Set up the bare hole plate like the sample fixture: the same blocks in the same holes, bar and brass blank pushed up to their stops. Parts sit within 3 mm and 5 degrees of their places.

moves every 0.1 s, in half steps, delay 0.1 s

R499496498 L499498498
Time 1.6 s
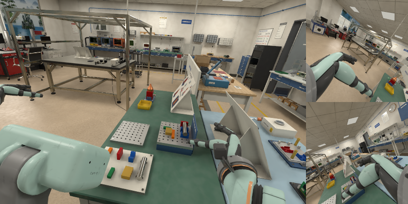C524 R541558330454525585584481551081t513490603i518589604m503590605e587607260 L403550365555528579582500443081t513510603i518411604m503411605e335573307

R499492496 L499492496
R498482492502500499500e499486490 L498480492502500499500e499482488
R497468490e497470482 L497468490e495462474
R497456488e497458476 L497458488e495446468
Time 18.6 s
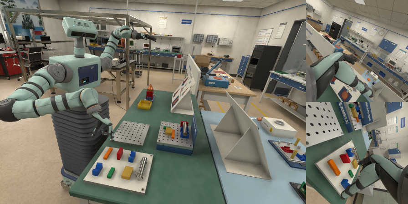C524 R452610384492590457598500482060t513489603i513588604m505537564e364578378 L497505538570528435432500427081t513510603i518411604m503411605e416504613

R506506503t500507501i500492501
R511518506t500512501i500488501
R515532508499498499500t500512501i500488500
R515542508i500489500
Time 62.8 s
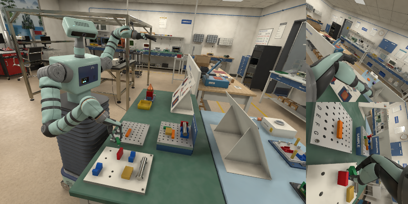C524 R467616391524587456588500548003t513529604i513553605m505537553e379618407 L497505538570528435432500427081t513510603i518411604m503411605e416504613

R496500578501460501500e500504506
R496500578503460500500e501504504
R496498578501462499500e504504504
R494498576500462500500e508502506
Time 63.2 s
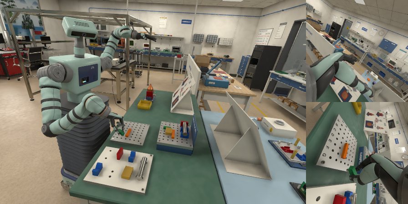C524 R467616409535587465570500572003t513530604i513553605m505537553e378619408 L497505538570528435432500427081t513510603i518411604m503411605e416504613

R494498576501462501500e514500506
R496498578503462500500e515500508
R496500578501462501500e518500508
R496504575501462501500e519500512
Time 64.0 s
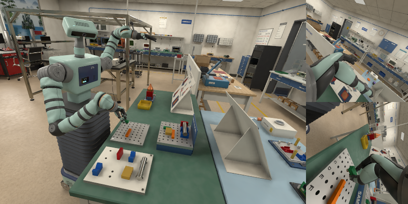C524 R466621440548587489521500598003t513530604i513553605m505537553e383621413 L497506538570528435432500427081t513510603i518411604m503411605e416504613

R497522503t500510497i502489496m500501499
R497512500
R497506500
R497502500
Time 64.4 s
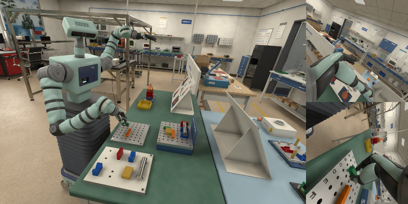C524 R466626441549587492516500599003t512529605i513553605m505538553e382623415 L497505538570528435432500427081t513510603i518411604m503411605e416504613

R499500501
hold
hold
hold
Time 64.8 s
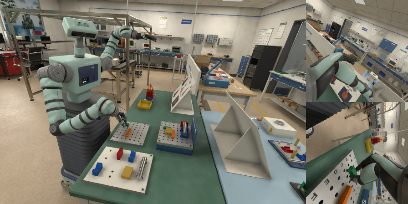C524 R466627442549587492516500599004t512529605i513552605m505538552e381623416 L497505538570528435432500427081t513510603i518411604m503411605e416504613

R499498499501502501500
R497504497504504502500
R497508497
R499508499501502499500
R497508500
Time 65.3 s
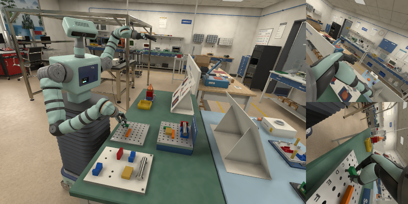C524 R466629441548588492518499598004t512529605i513552605m505538552e381624416 L497505538570528435432500427081t513510603i518411604m503411605e416504613

R497508500
R499508501
R499506501
R497504500
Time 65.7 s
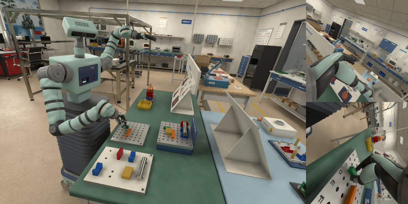C524 R466631441548587492518498598004t512529605i513552605m505538552e379625418 L497505538570528435432500427081t513510603i518411604m503411605e416504613

hold
hold
R500496500500500503500t501510497i501492497
Rt501504499i501496499e508498503
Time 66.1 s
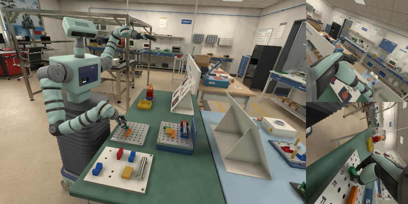C524 R466632441548587492519498598004t512529605i513552605m505538552e379625418 L497505538570528435432500427081t513510603i518411604m503411605e416504613

R497496500500500503500t500499500i500501500
R497496500501500504500
Rt500498500i500501500
R500492500500500503500t500498500i500502500
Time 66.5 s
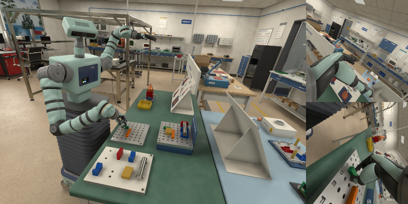C524 R466632441545589493519498598006t512527605i513554605m505538552e380624418 L497505538570528435432500427081t513510603i518411604m503411605e416504613

R499482501t500495500i500504500
R497470500t500488499i500510500m500499504
R499456499500508500500t501487499i500511500m500498506
R500446494500518500500t501490500i500507500m500499506e516486485
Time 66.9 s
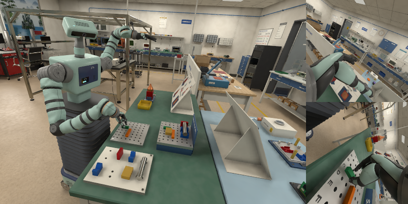C524 R466628441544589493519499598014t512522605i513559605m505537553e382623415 L497505538570528435432500427081t513510603i518411604m503411605e416504613

R505446485501526499500m500500505e515488489
R510452472501534499500m500501504e512488486
R513464461499536499500e509490489
R515478451499538499500m500500502
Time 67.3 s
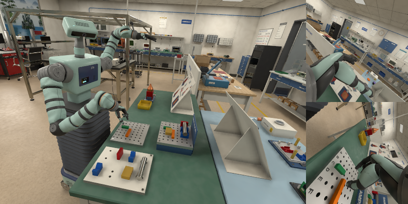C524 R468618437542589485537498593026t513512605i513566605m505536560e385620412 L497505538570528435432500427081t513510603i518411604m503411605e416504613

R516490447499538499500
R518496445499536499500
R518496445499538499500
R518498445497538500500e508502509
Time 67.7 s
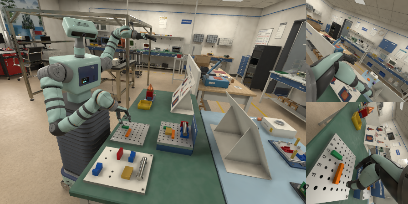C524 R471615425537589473562498579027t513512605i513566605m505536562e385618410 L497505538570528435432500427081t513510603i518411604m503411605e416504613

R519498447496538498500
R519496447497538497500
R518498445499538499500
R518498445497538500500
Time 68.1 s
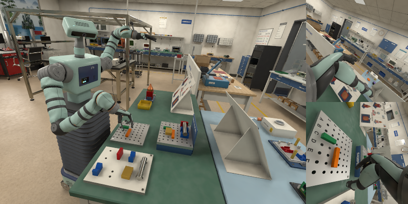C524 R476615413528588462582499557027t513512605i513566605m505536562e387618412 L497505538570528435432500427081t513510603i518411604m503411605e416504613

R518496445497538500500
R519496444497538500500
R519498444497536500500
R519498447497536500500
